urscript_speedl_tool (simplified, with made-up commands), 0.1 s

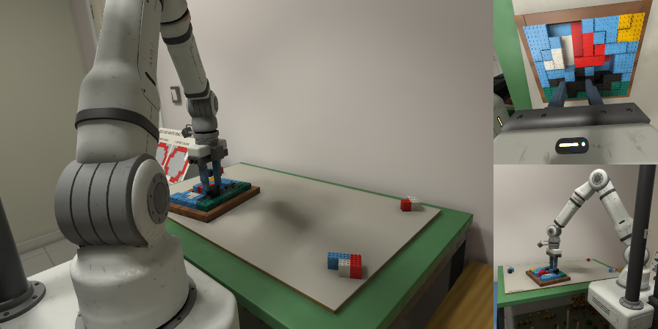R -123 290 841, 0 100 0, 61 0 79, 37. Base. Camera 363, -2 27 96, 100 8 0

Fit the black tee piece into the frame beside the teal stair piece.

speedl(in_tool([0.001, -0.003, 0.025, 0.00, 0.00, 0.00]), a=5)
rq_move(192)
set_base([0.000, 0.000, 0.00])
